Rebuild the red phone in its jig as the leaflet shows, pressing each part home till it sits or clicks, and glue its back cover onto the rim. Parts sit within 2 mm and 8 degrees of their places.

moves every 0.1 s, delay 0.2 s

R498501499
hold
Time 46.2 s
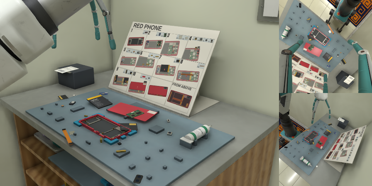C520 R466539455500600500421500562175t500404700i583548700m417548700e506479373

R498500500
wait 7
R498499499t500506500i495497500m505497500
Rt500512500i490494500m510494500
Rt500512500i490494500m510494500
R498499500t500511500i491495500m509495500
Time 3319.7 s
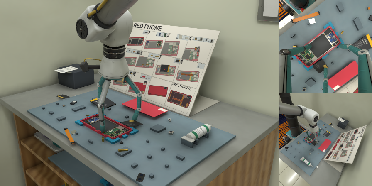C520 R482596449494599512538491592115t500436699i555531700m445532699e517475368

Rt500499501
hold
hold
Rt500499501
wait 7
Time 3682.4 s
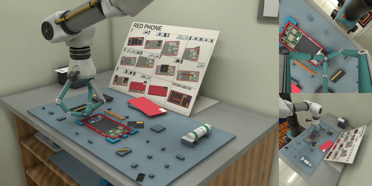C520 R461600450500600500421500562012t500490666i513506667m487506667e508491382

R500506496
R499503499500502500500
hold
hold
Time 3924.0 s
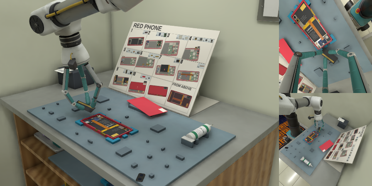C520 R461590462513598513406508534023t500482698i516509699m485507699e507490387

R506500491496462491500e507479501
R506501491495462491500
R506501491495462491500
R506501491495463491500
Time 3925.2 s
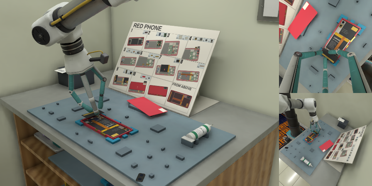C520 R468592455520596520435528430023t500482698i516509699m485507699e511481384

hold
hold
hold
hold
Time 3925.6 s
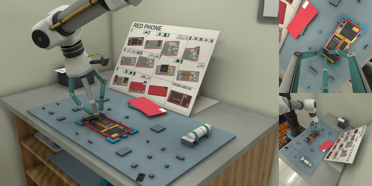C520 R468593455521596520436529429023t500482698i516509699m485507699e511483383

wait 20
R498502499
R498504499
R497505499
R498504500
R498503500
hold
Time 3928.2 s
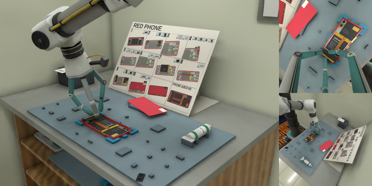C520 R468594455521596520436529429023t500482698i516509699m485507699e511484383

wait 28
R499501499
hold
Rt500499500i499500500m500501500
Rt500496501i503502501m496503501
Rt500494501i505503501m494505501
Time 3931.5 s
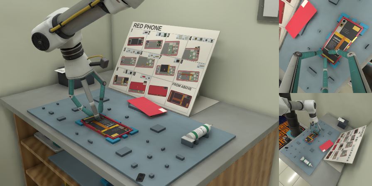C520 R468595455521596520436529429023t500482698i516509699m485507699e510484383

Rt500495501i505503501
Ri503502500m495504500
Rm495504501
Rm494504501
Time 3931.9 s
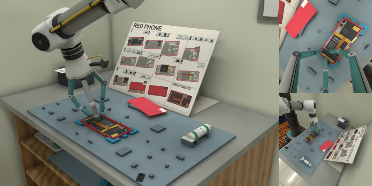C520 R468595455521596520436529429032t500476699i520512700m482510699e511484383

hold
Rm494504502
Rm493504502
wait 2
R498500500m492504502
R498498500m492505502
R498498500499500502500m491505503
R498498500497500503500
R499497500496500504500m503498499
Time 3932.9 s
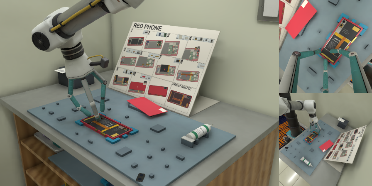C520 R468594455521596520436529429037t500475700i522512699m479512699e511484383

R498497499495500505500m506497498
R498497499495500505500
R498498499494500506500m503498500
R498498499494500505500m501499500
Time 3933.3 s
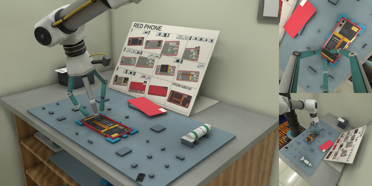C520 R468593455517597516435523428039t500475700i522512699m476514700e511482383

R498497500494500506500
R497498499495500506500
R498497499495500506500
R498498499495500505500
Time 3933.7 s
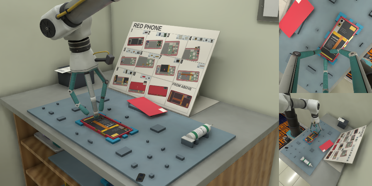C520 R467593454510599510433514427037t500475700i522512699m478512700e512479384

R498497500495500505500
R498498500495500505500
R498498499496500504500
hold
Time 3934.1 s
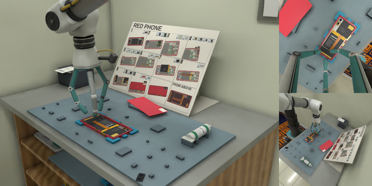C520 R466592453504600504433506426037t500475700i522512699m478512700e512477385

R498500499498500501500
hold
hold
hold
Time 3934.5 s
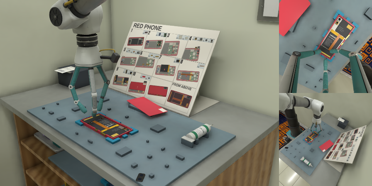C520 R466591453500600501433501426037t500475700i522512699m478512700e512475386

R499503499t500503500i498499500m503499500
R499506499t500509500i493496500m507496500
R499509499t500507500
R499508499t500504499i495497499m505497499
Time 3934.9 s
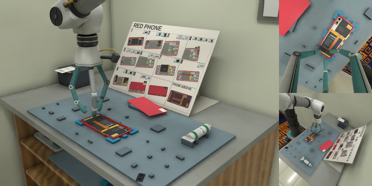C520 R466591453500600500432500426033t500478700i521512699m480512700e512475386

Rt500502500i499499500m501499500
R498503499t500501500
Rt500503499i496498499m504498499
Rt500502500i498500500m502499500
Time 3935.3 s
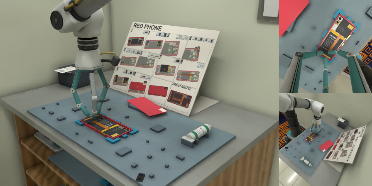C520 R466594453500600500433500426020t500484699i515508699m485508699e512477386

R498502499t500501500i499500500m501499500
R498504499t500502499i497498499m503498499
R499505500t500500501i500499500m501500500
R499505500t500502500i497498499m503498499
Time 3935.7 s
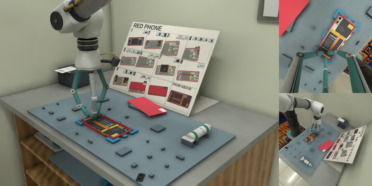C520 R466594453500600500433500426016t500486699i513508699m487507699e511477386

R499504500
Rt500501500i500500501m500500501
Rt500502500i498499500m502499500
Rt500498501i501501501m499501501
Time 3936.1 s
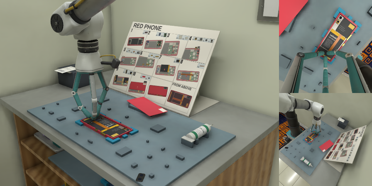C520 R466595453500600500432500426010t500489699i511506699m490506699e511478387

Rm498501501
Rm498501501
Rt500497501
Rm498502501
Rt500497501i501501501
Rm497502501
R499503500t500497501
R499505500t500497501
R499507500
R499509499
R499510499t500496501i502500501m497501501
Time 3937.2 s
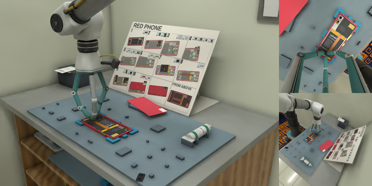C520 R466595453500600500433500426012t500488699i511506699m489506699e511478387

R499512499
R499513499
hold
Rt500498501i501500501m498500501
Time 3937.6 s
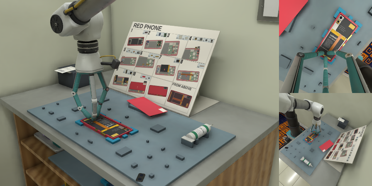C520 R466596453500600500432500426012t500488699i511507699m489507699e511478387

Rt500502500i497498500m503498500
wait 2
R498509499
R498508499
R498505499
R498503498
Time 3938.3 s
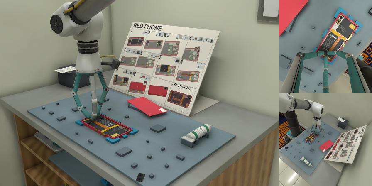C520 R466596453500600500432500426012t500489699i511507698m490507698e511478387

R498502498
R498500498t500502499i497498499m502498499
Rt500501500m501499500
Ri500499500m499500500
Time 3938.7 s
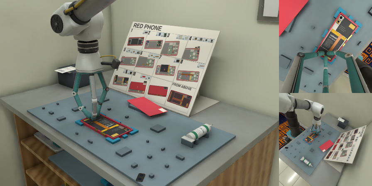C520 R466596453500600500432500426008t500489699i509506699m492505699e511478387

Rt500497501i504502501m496502501
R499500500t500497501i504502502
hold
hold
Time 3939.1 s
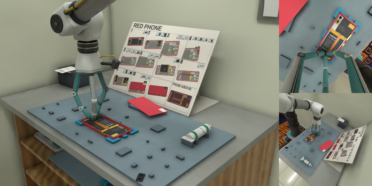C520 R466596453500600500433500426008t500489699i509505698m491505699e511478386

hold
R499493500e502493500
R499484499t500497500i503502500m497501500e503488500
R502475498501500499500t500492500i508504500m493504501e506483494
R507473494502500498500t500487500i512507500m489507501e508482487
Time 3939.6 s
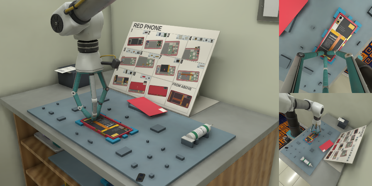C520 R466595453500600500432500426013t500487700i511506700m489506699e511478386

R523479487506501494500t500489500m490506500
R540489479510501490500
R553497472513501487500
R559501469514501485500
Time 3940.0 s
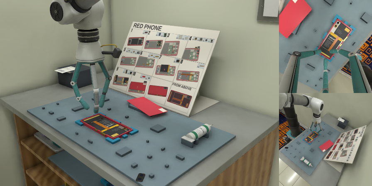C520 R469587452502600503432504426038t500474700i522513700m478513700e514472382

R560501469515501485500e505508429
R561502470515501484500e500512427
R560502469515501485500e495512427
R561502469515502484500e492509432
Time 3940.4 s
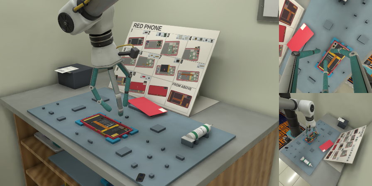C520 R489586444518597518434525430042t500472700i524514700m476514699e518473361

R562502469516502484500e490503439
R562503470516501484500
R561503470516501485500
R559503471515500485500
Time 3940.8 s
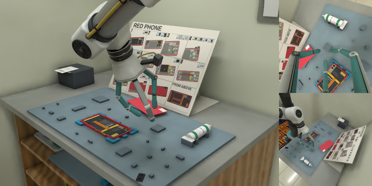C520 R512586435534588533438548437042t500472700i524514700m476514699e516476338

R552503473513500487500
R543503478511500489500
R529505485508500493500
R517507491505500495500
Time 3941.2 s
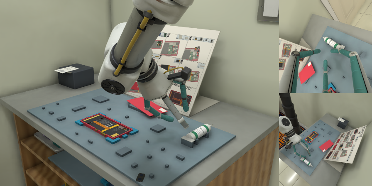C520 R533586427548574547447567447042t500472700i524514700m476514699e512475322

R507506496
hold
R499501500501500500500
hold
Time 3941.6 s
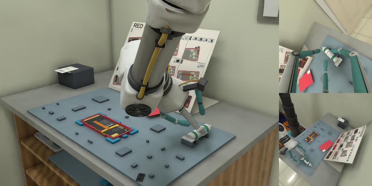C520 R542587423553567552452574453042t500472700i524514700m476514699e510476319

hold
hold
hold
hold
hold
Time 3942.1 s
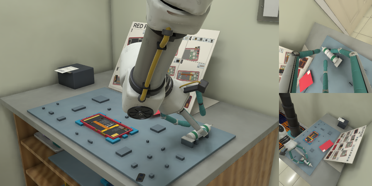C520 R542587423553567552452574453042t500472700i524514700m476514699e510476319

R499499500
R499499501
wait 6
R499505500
R499511500
R499516500
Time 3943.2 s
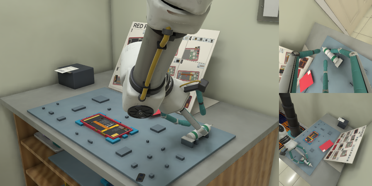C520 R542587423553567552452574453042t500472700i524514700m476514699e510476319

R499517500500499499500
R499515499
R498513499
R498508500
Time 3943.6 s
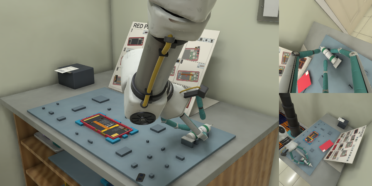C520 R542591423553567553452574453042t500472700i524514700m476514699e511479321

hold
hold
hold
Rt500505500i495497500m505497500
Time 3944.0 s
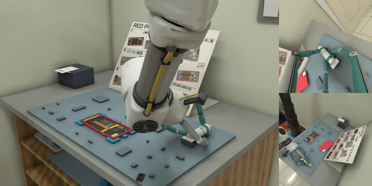C520 R542594423553567553453575453042t500472700i524514700m476514699e511481322

Rm509495500
Rt500505500i495497500m504498500
Rt500505500i495497500m504498500
Rt500504499i495497499m504498499
Rt500510497i487493496m513492496
